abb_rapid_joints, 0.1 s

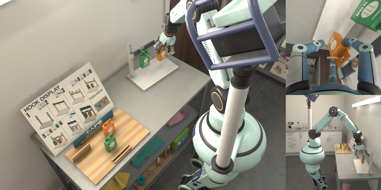R joints 41 37 97 15 31 -32, 446 -371 169, 22 -8 -97, 90 -36 23, 57, tips 0 -35 146, 34 17 146, -34 17 146. Torso joints 315. Base. Camera -49 792 1264, 32 -56 -77, -89 -46 -3
MoveAbsJ [41.4,37.0,97.2,15.2,30.7,-31.6], vmax, fine, tool0;
g_MoveTo 57.5;
Set_thumb [0.0,-34.5,145.6];
Set_index [33.9,16.7,146.4];
Set_middle [-34.0,16.7,146.3];
Set_torso [314.6];
Set_base [0.0,0.0,0.0];

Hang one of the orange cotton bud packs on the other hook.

MoveAbsJ [40.7,38.9,93.0,14.1,32.5,-29.8], vmax, fine, tool0;
g_MoveTo 42.8;
Set_thumb [0.0,-34.3,145.6];
Set_index [27.9,15.7,145.2];
Set_middle [-28.1,15.8,145.2];
